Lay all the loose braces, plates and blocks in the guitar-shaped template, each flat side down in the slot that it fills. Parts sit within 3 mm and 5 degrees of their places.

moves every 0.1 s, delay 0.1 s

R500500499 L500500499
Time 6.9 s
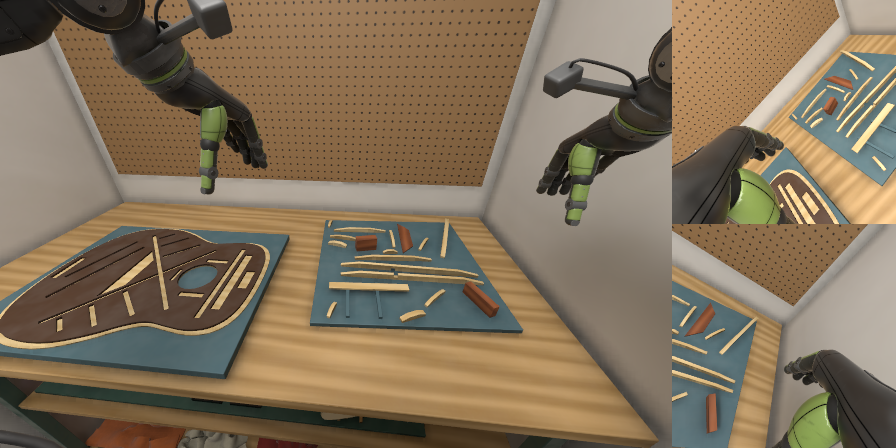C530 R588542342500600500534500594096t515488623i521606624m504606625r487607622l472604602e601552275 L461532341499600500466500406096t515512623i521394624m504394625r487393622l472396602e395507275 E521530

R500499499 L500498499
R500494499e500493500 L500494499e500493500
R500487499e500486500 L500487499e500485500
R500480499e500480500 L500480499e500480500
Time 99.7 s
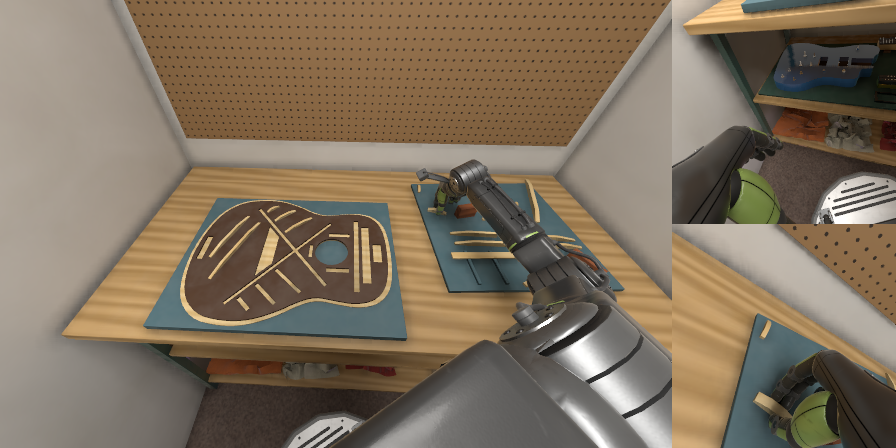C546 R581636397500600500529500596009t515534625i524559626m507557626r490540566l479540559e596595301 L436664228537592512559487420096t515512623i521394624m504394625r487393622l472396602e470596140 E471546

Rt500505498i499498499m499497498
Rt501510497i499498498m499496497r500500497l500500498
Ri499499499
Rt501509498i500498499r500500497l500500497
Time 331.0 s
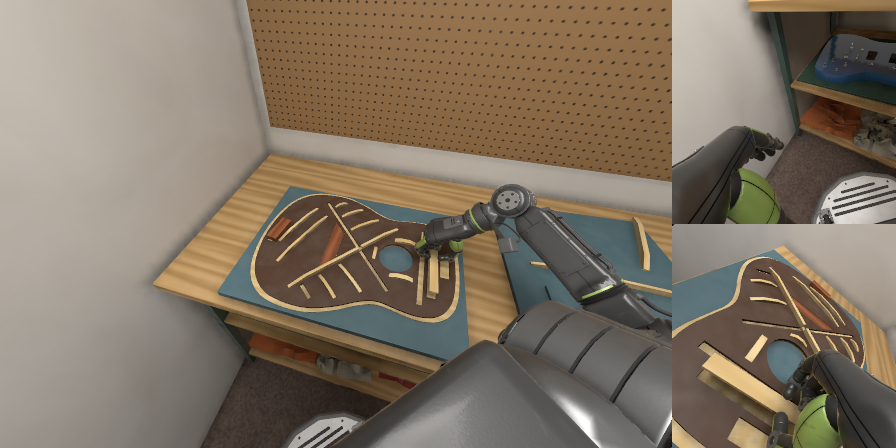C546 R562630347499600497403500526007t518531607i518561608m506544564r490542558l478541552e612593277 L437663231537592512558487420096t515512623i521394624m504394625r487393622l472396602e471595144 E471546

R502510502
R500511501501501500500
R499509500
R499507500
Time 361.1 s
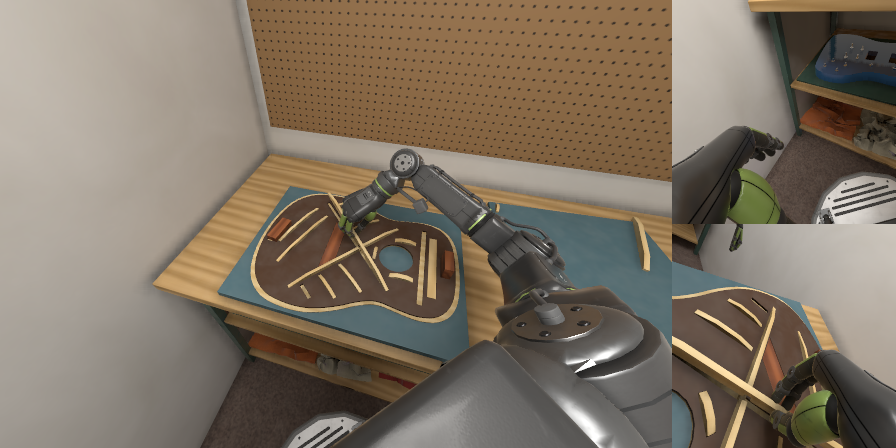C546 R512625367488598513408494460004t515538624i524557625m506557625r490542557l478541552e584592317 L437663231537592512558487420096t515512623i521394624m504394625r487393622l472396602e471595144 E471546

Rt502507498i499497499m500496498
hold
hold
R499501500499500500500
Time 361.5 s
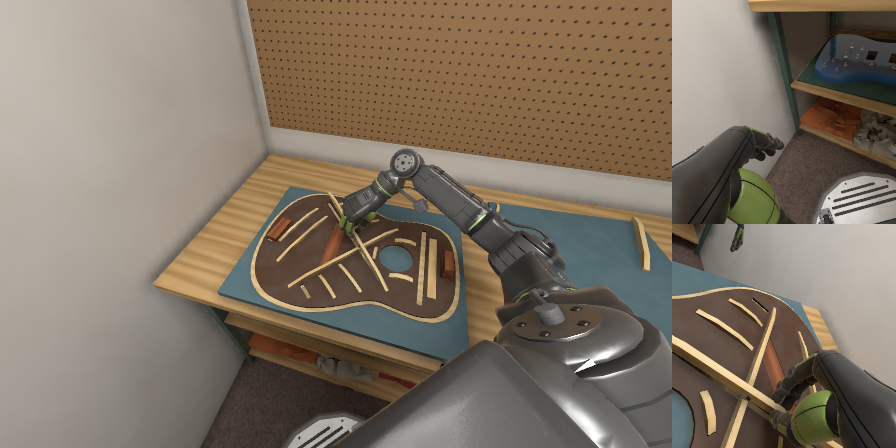C546 R512625367488598513408494460004t515538624i523557625m506557625r490542557l478541552e585592317 L437663231537592512558487420096t515512623i521394624m504394625r487393622l472396602e471595144 E471546

R498501501
R499502501499501500500
R500502500499501499500
R499502500499500499500
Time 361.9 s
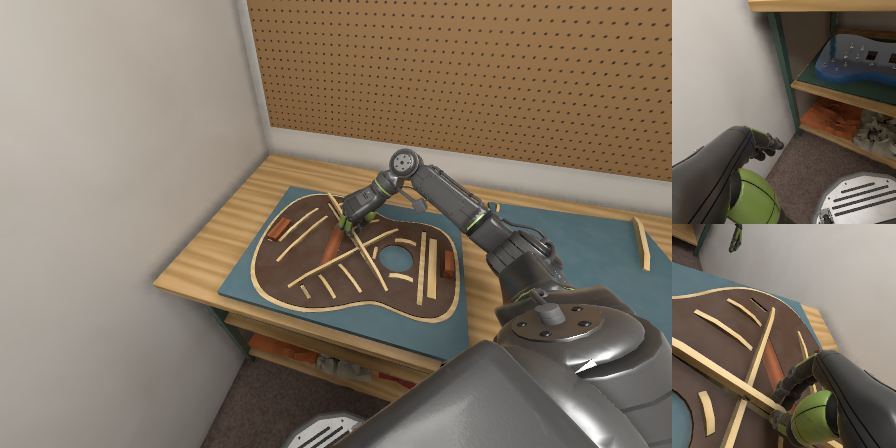C546 R512625368488599512408493461004t515538624i523557625m506557625r490542557l478541552e584592317 L437663231537592512558487420096t515512623i521394624m504394625r487393622l472396602e471595144 E471546

R498502501499499500500
R499503501499499500500
R500503500498500499500
hold
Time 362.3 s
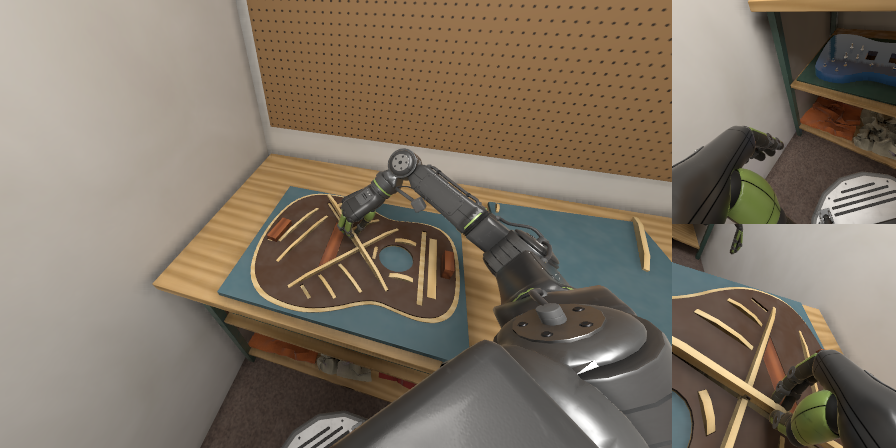C546 R512626368489599510408493460004t515538624i523557625m506557625r490542557l478541552e583592318 L437663231537592512558487420096t515512623i521394624m504394625r487393622l472396602e471595144 E471546

hold
R500501500
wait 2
R499503500499500498500
R499506501497501497500
R500505501
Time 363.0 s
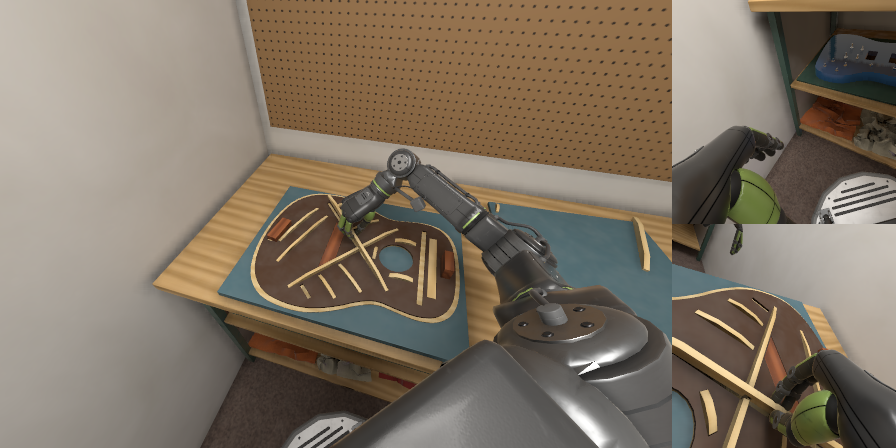C546 R512627368491599507408495461004t515538624i523557625m506557625r490542557l478541552e581592319 L437663231537592512558487420096t515512623i521394624m504394625r487393622l472396602e471595144 E471546

R500503501499501499500
R499502500499500499500
R498502500499499500500
R499502501
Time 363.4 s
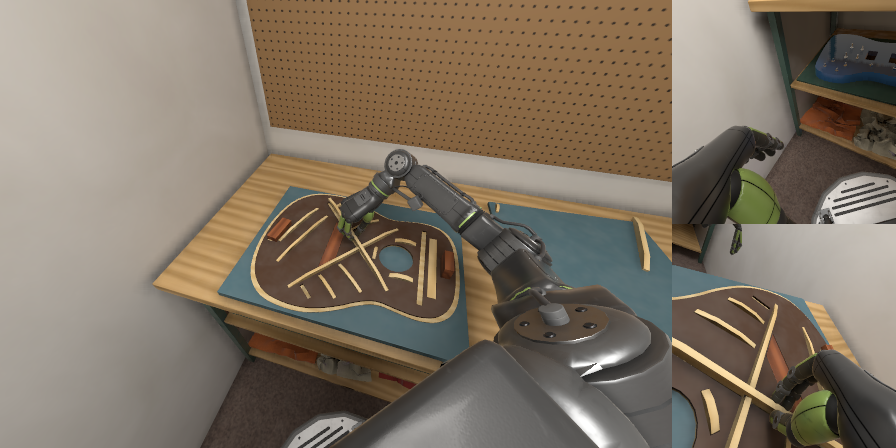C546 R512628368492600505408495462004t515538624i523557625m506557625r490542557l478541552e580592319 L437663231537592512558487420096t515512623i521394624m504394625r487393622l472396602e471595144 E471546

R500501502500501500500
R500501500500501499500
R500501499499500499500
R499501499499499500500t500507498
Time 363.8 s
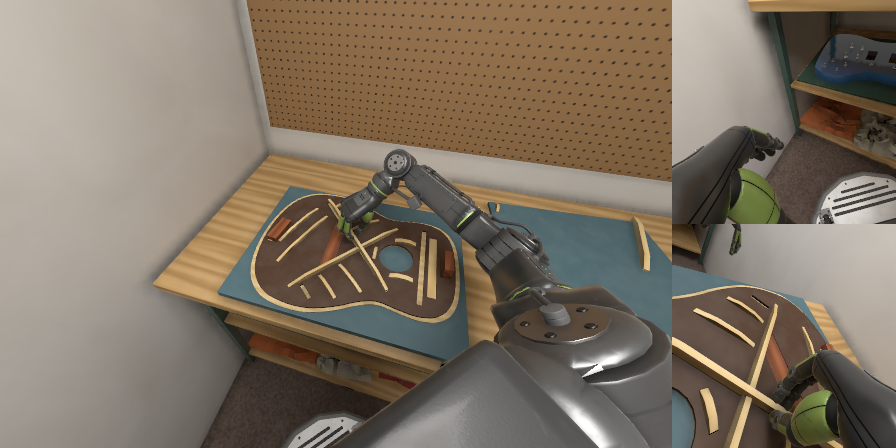C546 R512629368493600505408495462004t515538624i523557625m506557625r490542557l478541552e580592320 L437663231537592512558487420096t515512623i521394624m504394625r487393622l472396602e471595144 E471546

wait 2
R500501500
hold
R500503500500500499500
R500504500499500498500
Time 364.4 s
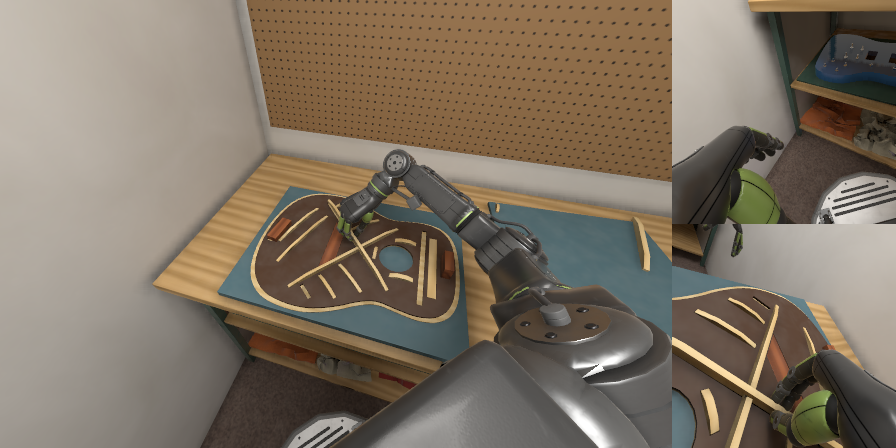C546 R512629368493600504408495461004t515538624i523557625m506557625r490542557l478541552e579592320 L437663231537592512558487420096t515512623i521394624m504394625r487393622l472396602e471595144 E471546

R499503500
R498502500
R499502500499500500500
R500502500
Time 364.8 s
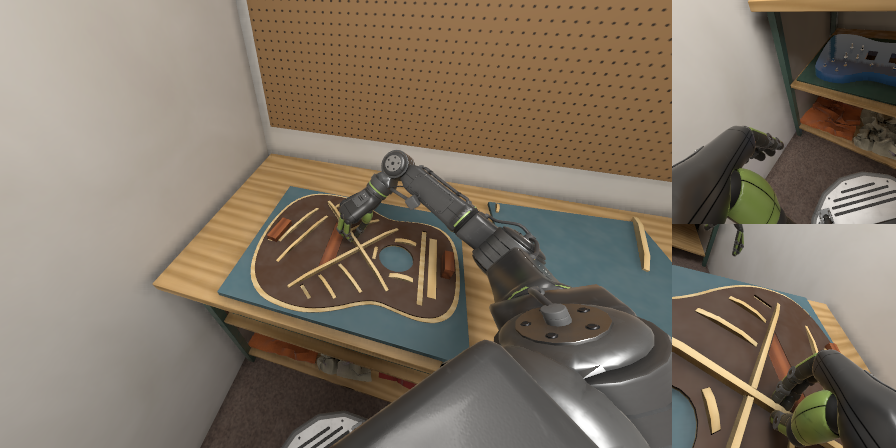C546 R512630368494600503408496461004t515538624i523557625m506557625r490542557l478541552e579593320 L437663231537592512558487420096t515512623i521394624m504394625r487393622l472396602e471595144 E471546

hold
hold
Rt500504499i500499500m500498499
Rt500501500i500499500m500499500
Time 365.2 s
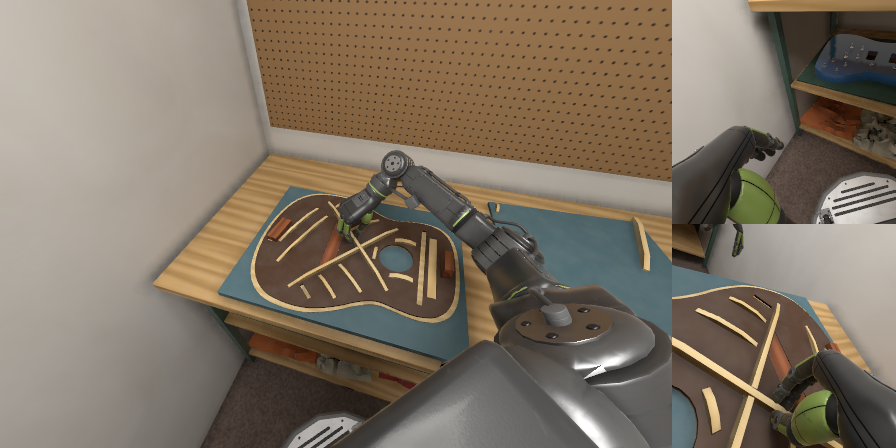C546 R512630368494600502408495461004t515538624i523557625m506557625r490542557l478541552e578593320 L437663231537592512558487420096t515512623i521394624m504394625r487393622l472396602e471595144 E471546

Rt500498500i500502500m500502500
Rt500496500i500504500m500504500
Rt500496500i500505500m500504500
Rt500496500i500502500r500499502l500500501
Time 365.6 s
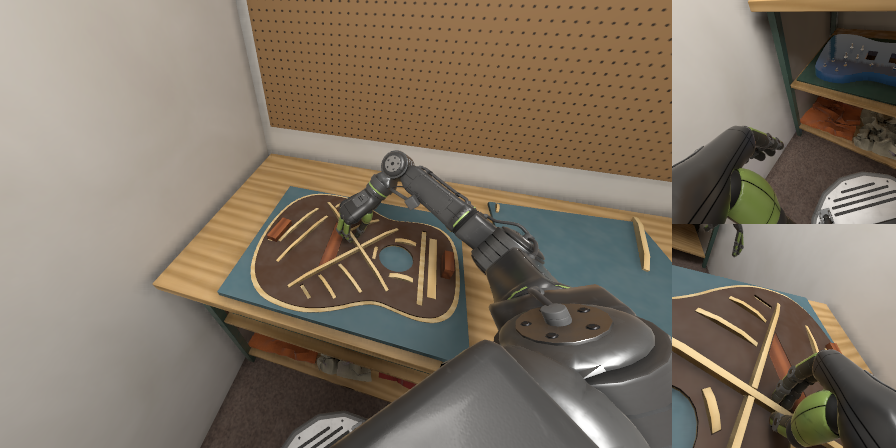C546 R512630368494600502408495461009t515535625i523559625m506559625r490542557l478541552e578593320 L437663231537592512558487420096t515512623i521394624m504394625r487393622l472396602e471595144 E471546

Ri500501500r500499504l501498503
Rm500501500
Ri500501500r500500504l501498503
Rr500501503l500500502
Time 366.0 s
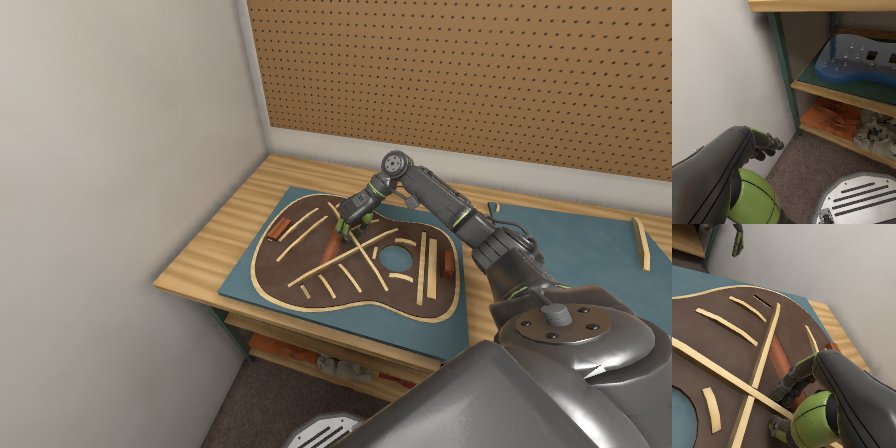C546 R512630368494600502408495461015t515532624i523562625m506562625r490541561l479539555e578593320 L437663231537592512558487420096t515512623i521394624m504394625r487393622l472396602e471595144 E471546

R500499500r500500502l500500502
R500497500r500500502l500500502
R499493500
R499489500r500500502l500500502
